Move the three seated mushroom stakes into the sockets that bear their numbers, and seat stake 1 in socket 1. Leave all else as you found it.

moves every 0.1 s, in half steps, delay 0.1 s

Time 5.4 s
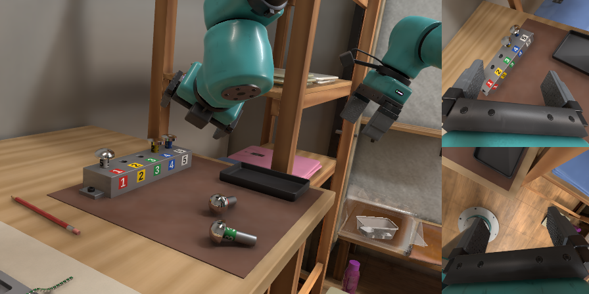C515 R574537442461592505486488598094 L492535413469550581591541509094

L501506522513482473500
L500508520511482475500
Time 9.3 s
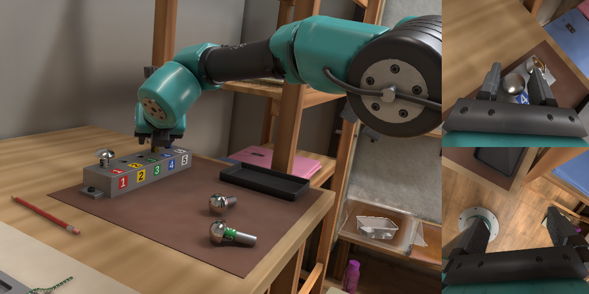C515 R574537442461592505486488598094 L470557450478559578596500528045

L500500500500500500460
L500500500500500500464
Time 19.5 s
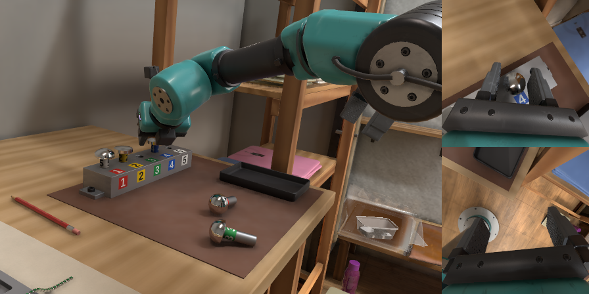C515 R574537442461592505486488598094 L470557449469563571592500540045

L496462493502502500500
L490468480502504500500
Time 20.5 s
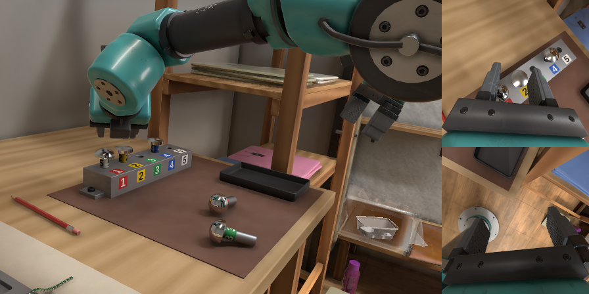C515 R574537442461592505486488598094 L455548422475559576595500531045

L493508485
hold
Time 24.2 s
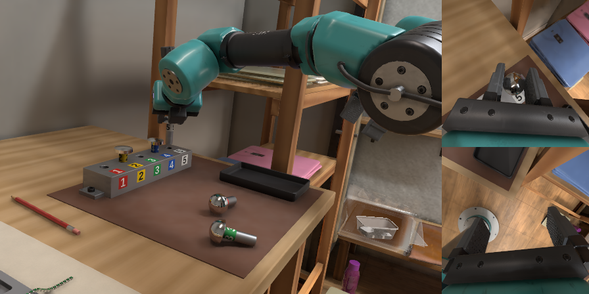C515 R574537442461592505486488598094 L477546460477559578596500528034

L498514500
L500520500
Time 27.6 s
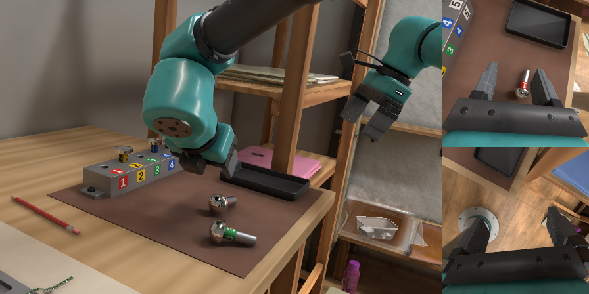C515 R574537442461592505486488598094 L505555406529563572592501462056

L518522468496524499500
L509514484498516498500
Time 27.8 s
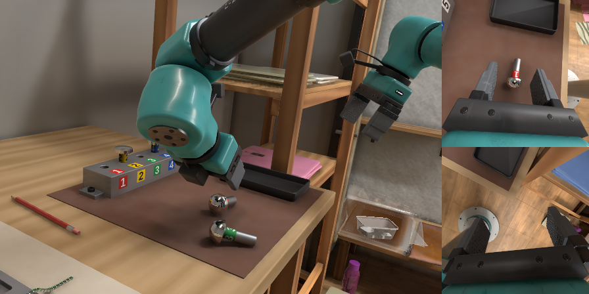C515 R574537442461592505486488598094 L507558401537564568588501452056

hold
hold
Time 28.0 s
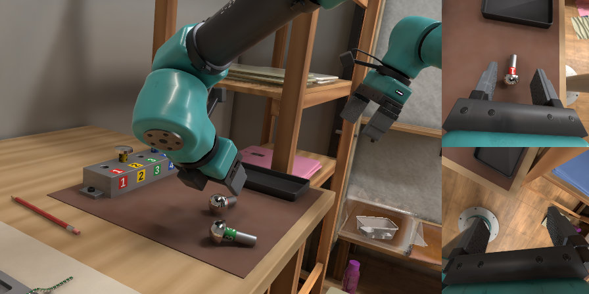C515 R574537442461592505486488598094 L508559400540564566585500448056

hold
L501514504
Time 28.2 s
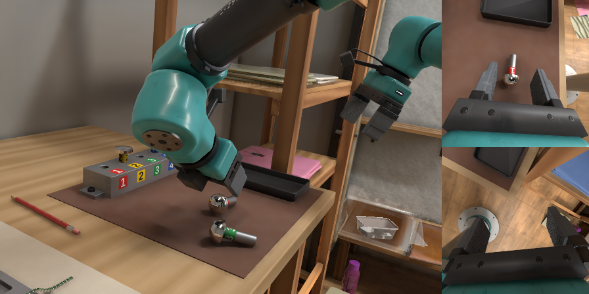C515 R574537442461592505486488598094 L508559400540564566585500448056

L502530508498498500500
L500540508
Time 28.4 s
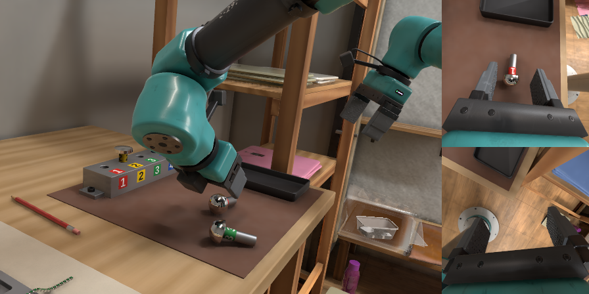C515 R574537442461592505486488598094 L508561400540564565585500448056

L500540508
L501534506
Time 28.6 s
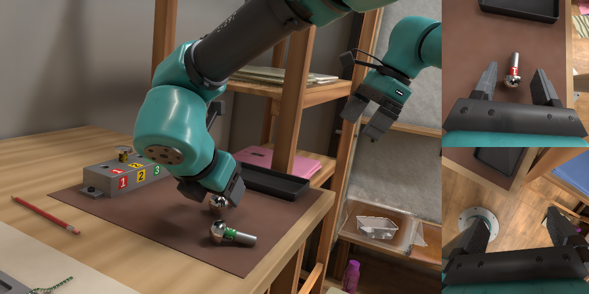C515 R574537442461592505486488598094 L508565401540565565586500448056

L500524502
L500514500
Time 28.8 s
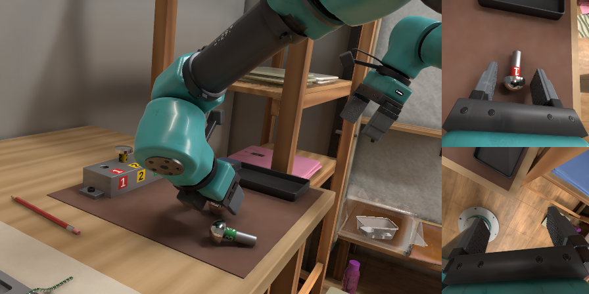C515 R574537442461592505486488598094 L508569402540565565586500448056

hold
L500500500
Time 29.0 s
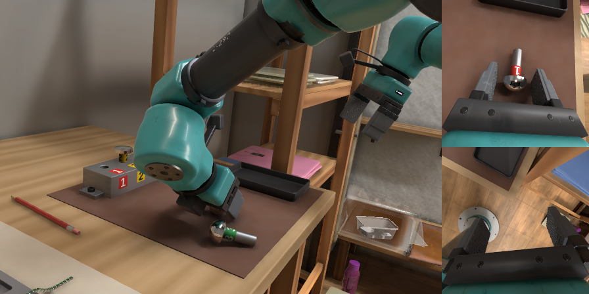C515 R574537442461592505486488598094 L508570402540565565586500448056

L500500500500500500460
L500500500500500500460
L500500500500500500460
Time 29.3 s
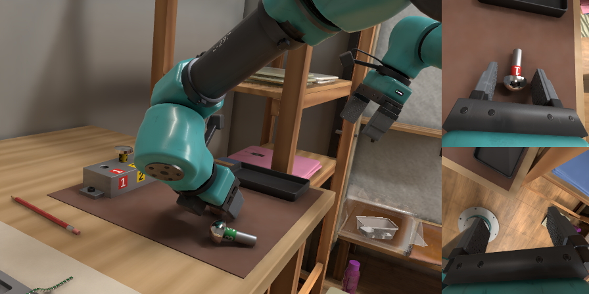C515 R574537442461592505486488598094 L508570402539565565586500448055

L498500500500500500460
L500500500500500500463
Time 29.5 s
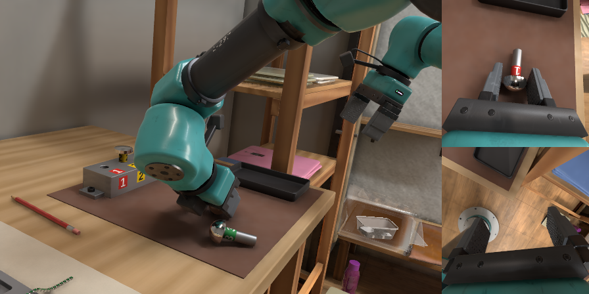C515 R574537442461592505486488598094 L508570402539565565586500448037

L500500500
L500492500
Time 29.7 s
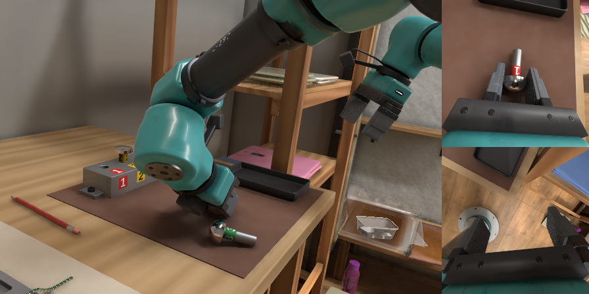C515 R574537442461592505486488598094 L508570402540565565586500448034

L498476500500500502500
L496468501499504506500
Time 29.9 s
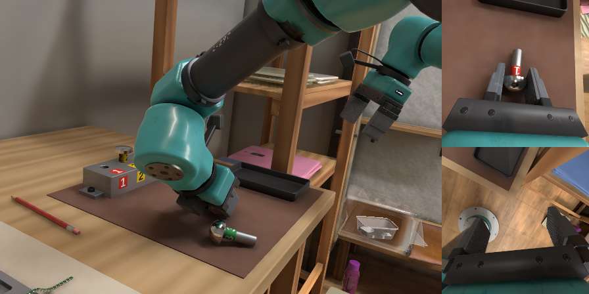C515 R574537442461592505486488598094 L508569402540565565586500448034

L494472499497512515500
L490480500494520522500
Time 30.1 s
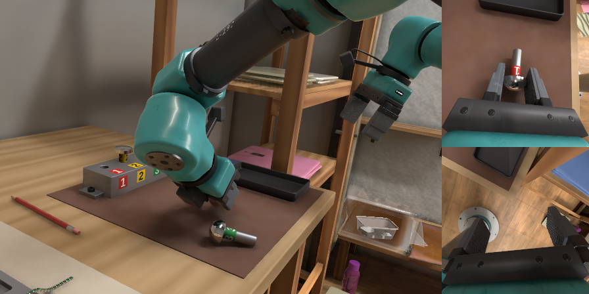C515 R574537442461592505486488598094 L508566402539566565585502448034

L484478503493522526500
L478478505492524528500
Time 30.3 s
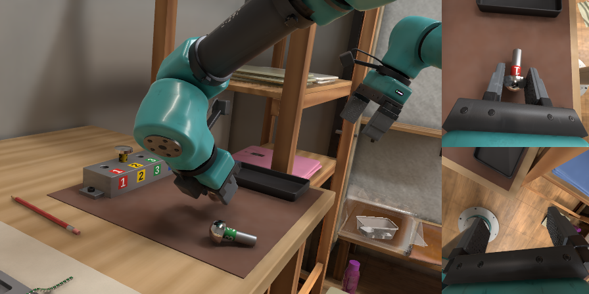C515 R574537442461592505486488598094 L507564402538570561581507441034

L473476506492526528500
L469478507492526528500
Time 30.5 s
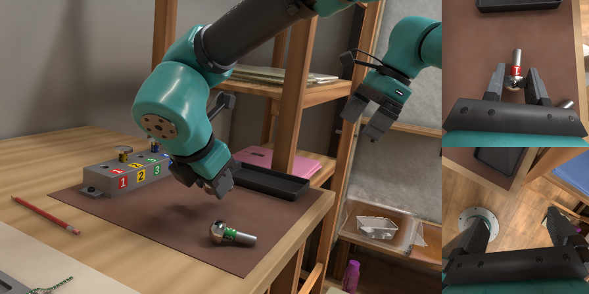C515 R574537442461592505486488598094 L505561402535576555574513434034

L465478508492524530500
L463480510492524528500
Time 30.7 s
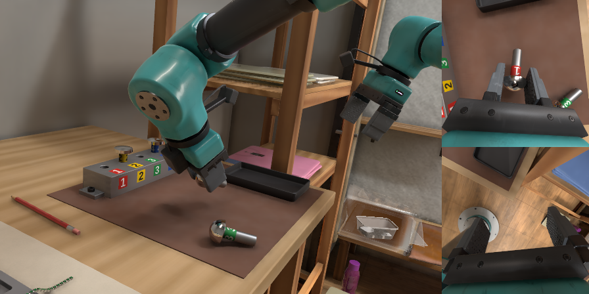C515 R574537442461592505486488598094 L502559403533580551568517428034

L459480511492524528500
L455480510492526530500
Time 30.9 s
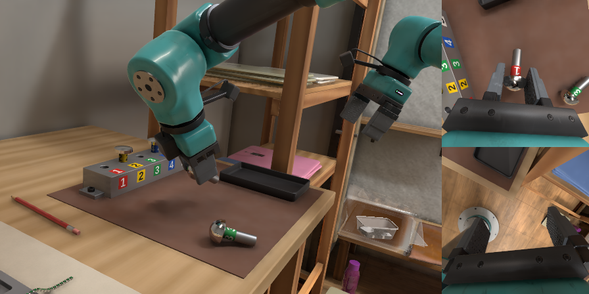C515 R574537442461592505486488598094 L497557404528585544556523420034

L453478512494526530500
L453482512494524528500
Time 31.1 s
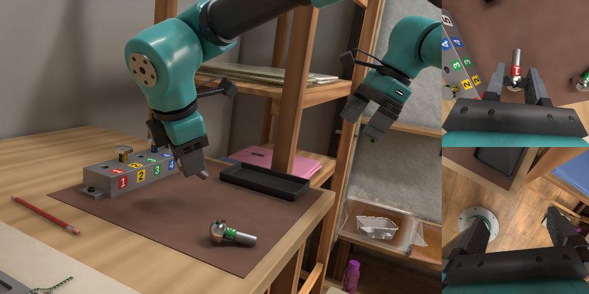C515 R574537442461592505486488598094 L492554405522590539545526415034

L450482513492524528500
L450482513492524530500
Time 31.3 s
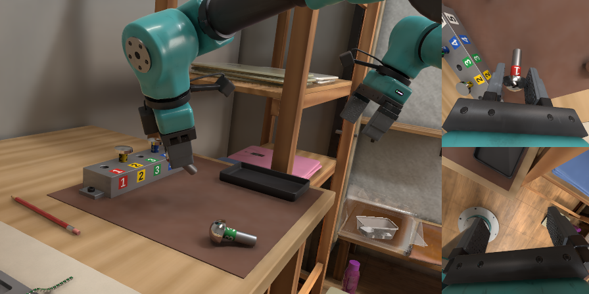C515 R574537442461592505486488598094 L489553406517592536537528411034

L452484514492526530500
L452484514492526530500
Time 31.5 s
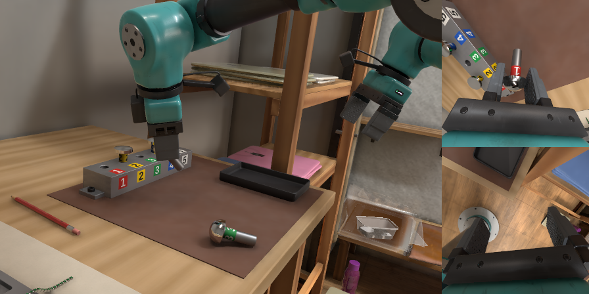C515 R574537442461592505486488598094 L482551407508595531522528407034

L450488515492524528500
L452488512494524528500
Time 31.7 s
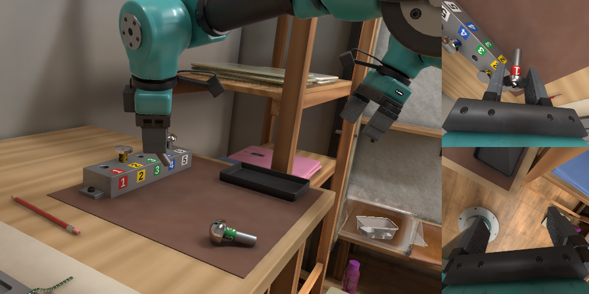C515 R574537442461592505486488598094 L476549409501596527510527404034

L453490512494526530500
L455490512492526530500
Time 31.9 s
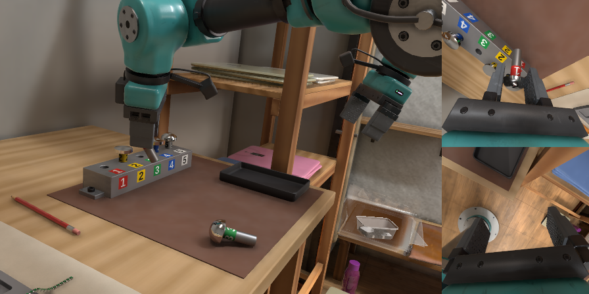C515 R574537442461592505486488598094 L471548410493597525498525403034

L457494511492524530500
L459496511492524530500
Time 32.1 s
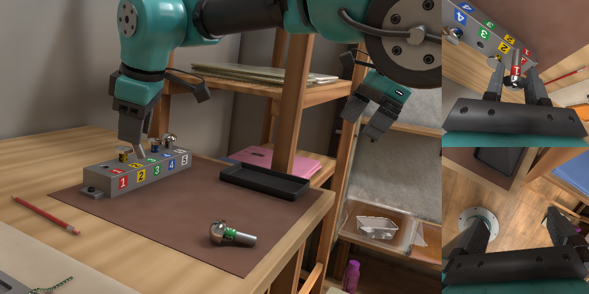C515 R574537442461592505486488598094 L466546411485596523486521403034

L465496509492526528500
L470500511494526528500
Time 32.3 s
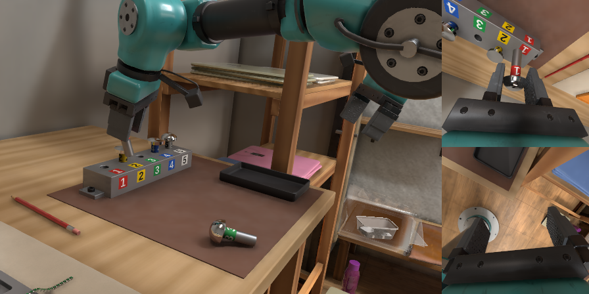C515 R574537442461592505486488598094 L462546412476594522475516404034

L473500508494524530500
L478502505495520526500
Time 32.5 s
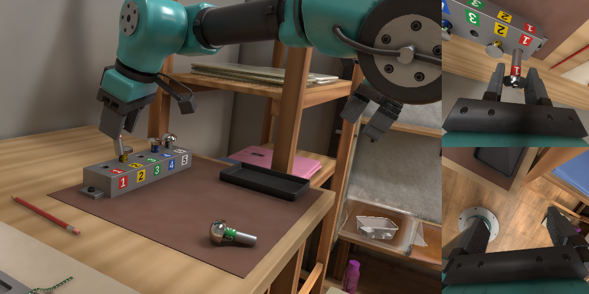C515 R574537442461592505486488598094 L458546413468592522464510407034

L485504505496518519500
L490512502497512513500
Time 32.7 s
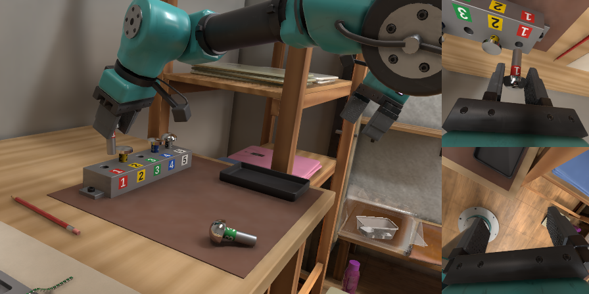C515 R574537442461592505486488598094 L456546414461589523456504410034

L496522501
L500522498
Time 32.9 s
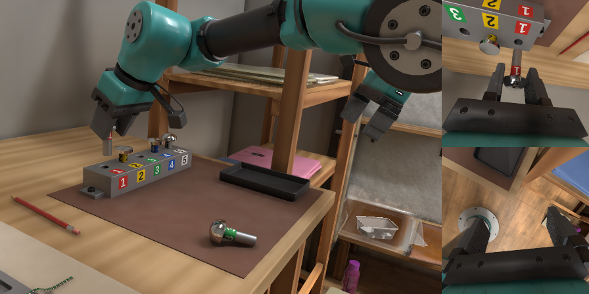C515 R574537442461592505486488598094 L455547415458587524452500413034

L500512500
hold
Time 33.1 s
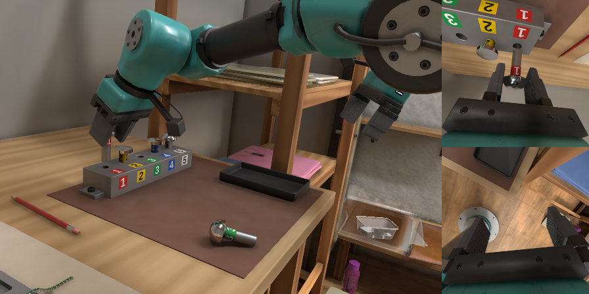C515 R574537442461592505486488598094 L455550414457587524451500413034

hold
hold
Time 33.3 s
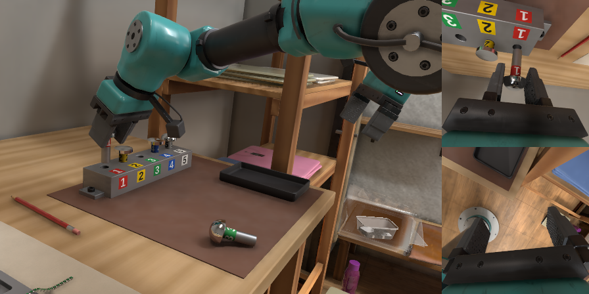C515 R574537442461592505486488598094 L455551414457587524451500413034

L498508502500500500508
L495516503
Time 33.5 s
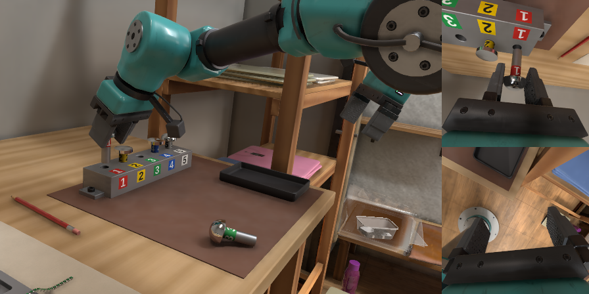C515 R574537442461592505486488598094 L455551414457587524451500413034

L497518503502500500500
L498516502
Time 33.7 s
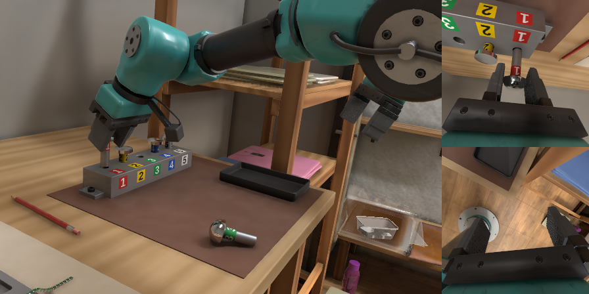C515 R574537442461592505486488598094 L454553415457587524451500413034

hold
L500502500
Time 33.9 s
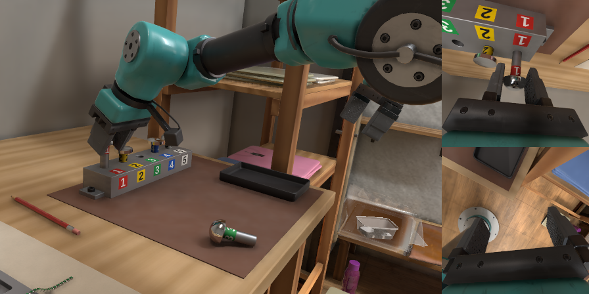C515 R574537442461592505486488598094 L454555415457587524451501413034

hold
hold
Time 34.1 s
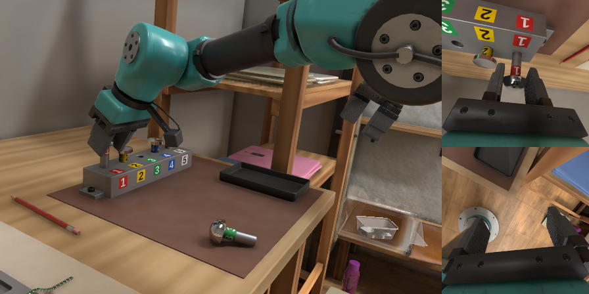C515 R574537442461592505486488598094 L454555415457587524451501413034

L500512500
L500524500
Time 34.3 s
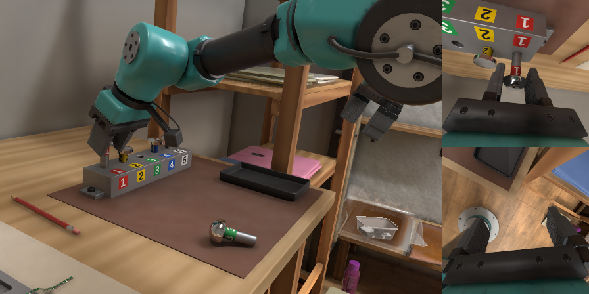C515 R574537442461592505486488598094 L454555415457587524451501413034

L502530500
L502522500
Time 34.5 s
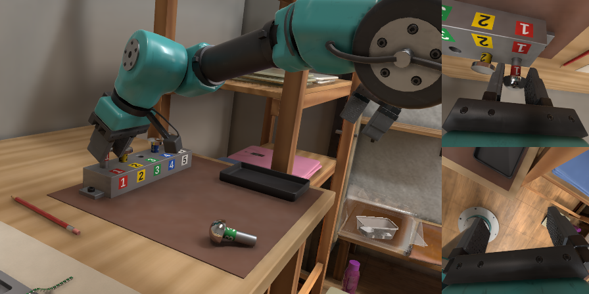C515 R574537442461592505486488598094 L454558415457587524451501413034

L500512500
hold
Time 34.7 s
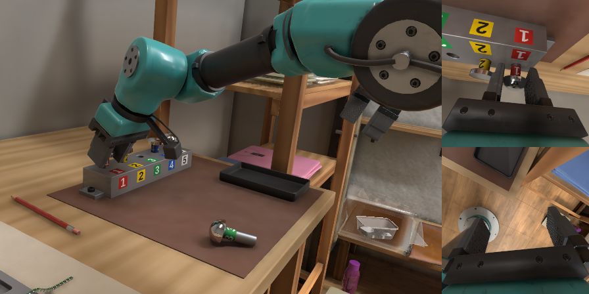C515 R574537442461592505486488598094 L454560415457587524451501413035

hold
hold
L500500500500500500510
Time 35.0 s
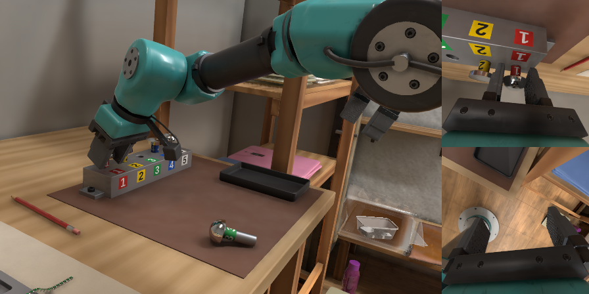C515 R574537442461592505486488598094 L454560415457587524451501413034

L500500500500500500504
hold
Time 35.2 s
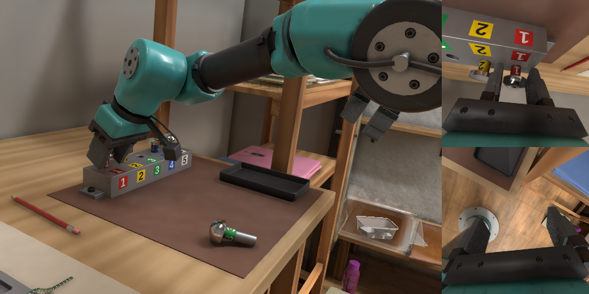C515 R574537442461592505486488598094 L454560415457587524451501413042

hold
L500492500
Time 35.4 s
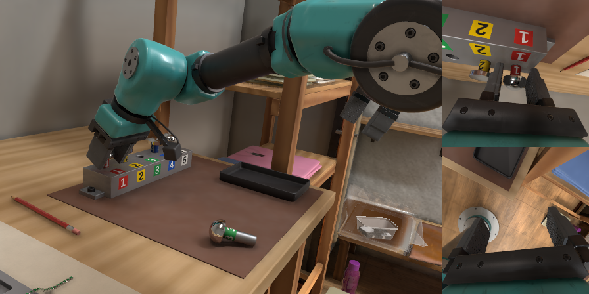C515 R574537442461592505486488598094 L454560415457587525451501413038

L500474500
L502454498
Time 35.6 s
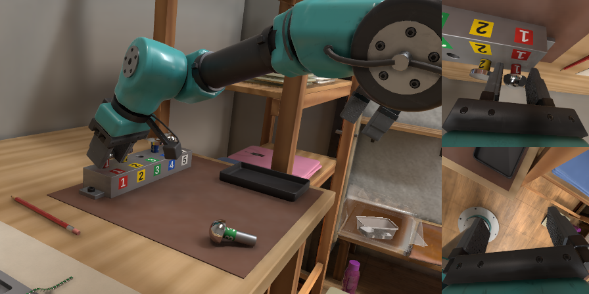C515 R574537442461592505486488598094 L454559415457587524451501413038

L505442497
L520442488500500500532
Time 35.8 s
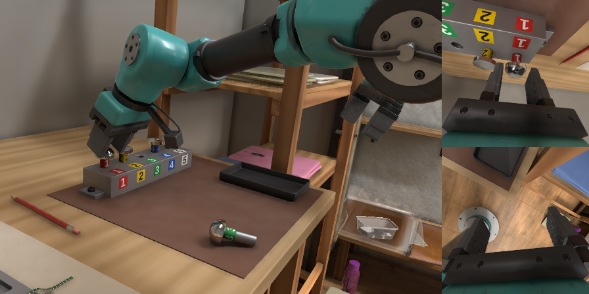C515 R574537442461592505486488598094 L454553415457587525451501413038

L539450473
L553456460
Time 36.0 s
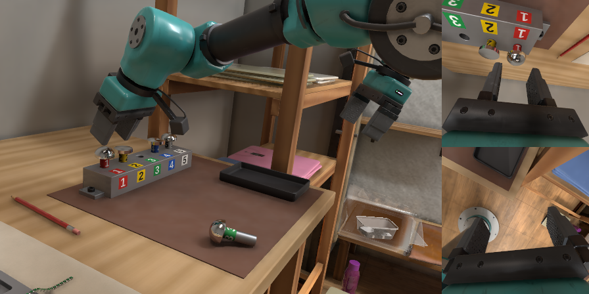C515 R574537442461592505486488598094 L457547413457587525451501413047

L567468451
L575476447
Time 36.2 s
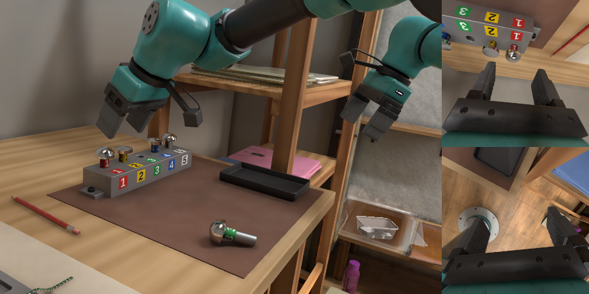C515 R574537442461592505486488598094 L464543408457587524451501413065

L573486448
L566492453
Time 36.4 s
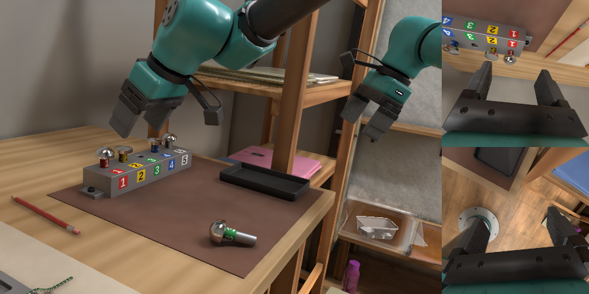C515 R574537442461592505486488598094 L472541403457587525451501413070

L548496465
L529498482
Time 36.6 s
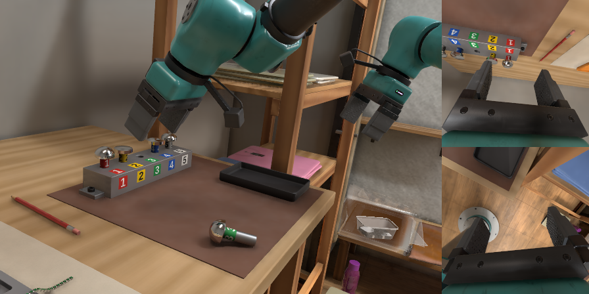C515 R574537442461592505486488598094 L477540399457587525451501413070

L513500493
hold
